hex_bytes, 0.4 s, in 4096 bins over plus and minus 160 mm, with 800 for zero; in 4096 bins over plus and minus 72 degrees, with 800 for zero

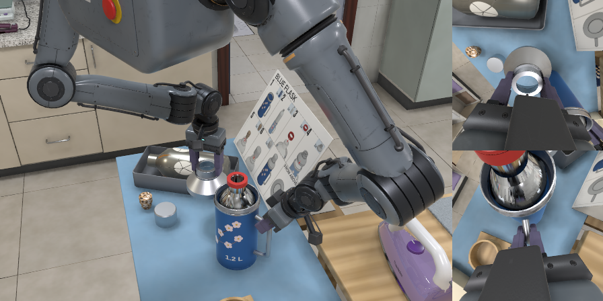R 87 867 886, -46 82 35, 62 1 78, 13. L -56 838 1076, 0 100 0, 93 0 -36, 57. Base. Camera 1030, 0 59 81, 100 1 0

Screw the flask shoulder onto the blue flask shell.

800800800800800800FEA7BF85B3F87FB80864D8B0800800800
